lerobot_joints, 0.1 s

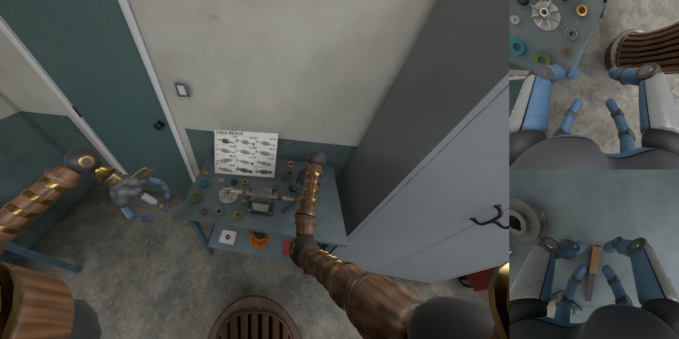R joints -20 29 37 85 -18 -101 159, 743 -305 63, 12 -4 -99, -99 -4 -11, 54, tips 0 -37 179, 37 0 179, 0 37 179, -36 0 178. L joints 92 70 -89 121 95 -89 91, 493 399 284, 0 -42 -91, -47 -80 37, 79, tips 0 49 179, 50 0 179, 0 -50 179, -49 0 179. Torso joints 469. Base. Head 0 46. Camera 117 3 894, 69 0 -72, 0 -100 0
{"right_j1.pos": -20.3, "right_j2.pos": 29.1, "right_j3.pos": 36.7, "right_j4.pos": 85.4, "right_j5.pos": -17.7, "right_j6.pos": -101.4, "right_j7.pos": 159.3, "right_grip.pos": 28, "right_thumb_x.pos": 0.0, "right_thumb_y.pos": -36.8, "right_thumb_z.pos": 179.0, "right_index_x.pos": 36.6, "right_index_y.pos": 0.2, "right_index_z.pos": 178.8, "right_middle_x.pos": 0.2, "right_middle_y.pos": 36.9, "right_middle_z.pos": 178.9, "right_ring_x.pos": -36.4, "right_ring_y.pos": -0.3, "right_ring_z.pos": 178.5, "left_j1.pos": 92.3, "left_j2.pos": 70.0, "left_j3.pos": -88.7, "left_j4.pos": 120.8, "left_j5.pos": 95.2, "left_j6.pos": -89.1, "left_j7.pos": 90.7, "left_grip.pos": 41, "left_thumb_x.pos": 0.0, "left_thumb_y.pos": 49.5, "left_thumb_z.pos": 179.2, "left_index_x.pos": 49.5, "left_index_y.pos": 0.0, "left_index_z.pos": 178.9, "left_middle_x.pos": 0.0, "left_middle_y.pos": -49.5, "left_middle_z.pos": 178.9, "left_ring_x.pos": -49.3, "left_ring_y.pos": 0.0, "left_ring_z.pos": 178.9, "t1.pos": 468.7, "forward.pos": 0.0, "left.pos": 0.0, "turn_left.pos": 0.0, "pan.pos": -0.1, "tilt.pos": 46.1}

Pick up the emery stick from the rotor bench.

{"right_j1.pos": -22.8, "right_j2.pos": 32.4, "right_j3.pos": 41.5, "right_j4.pos": 84.5, "right_j5.pos": -21.5, "right_j6.pos": -106.9, "right_j7.pos": 162.8, "right_grip.pos": 28, "right_thumb_x.pos": 0.0, "right_thumb_y.pos": -36.2, "right_thumb_z.pos": 179.0, "right_index_x.pos": 36.7, "right_index_y.pos": 0.1, "right_index_z.pos": 178.9, "right_middle_x.pos": 0.2, "right_middle_y.pos": 36.1, "right_middle_z.pos": 179.0, "right_ring_x.pos": -36.3, "right_ring_y.pos": -0.3, "right_ring_z.pos": 179.0, "left_j1.pos": 92.3, "left_j2.pos": 70.0, "left_j3.pos": -88.7, "left_j4.pos": 120.7, "left_j5.pos": 95.2, "left_j6.pos": -89.1, "left_j7.pos": 90.7, "left_grip.pos": 41, "left_thumb_x.pos": 0.0, "left_thumb_y.pos": 49.7, "left_thumb_z.pos": 179.3, "left_index_x.pos": 49.9, "left_index_y.pos": 0.0, "left_index_z.pos": 179.0, "left_middle_x.pos": 0.0, "left_middle_y.pos": -49.9, "left_middle_z.pos": 179.0, "left_ring_x.pos": -49.7, "left_ring_y.pos": 0.0, "left_ring_z.pos": 179.0, "t1.pos": 468.5, "forward.pos": 0.2, "left.pos": 0.1, "turn_left.pos": 0.0, "pan.pos": -0.2, "tilt.pos": 46.2}
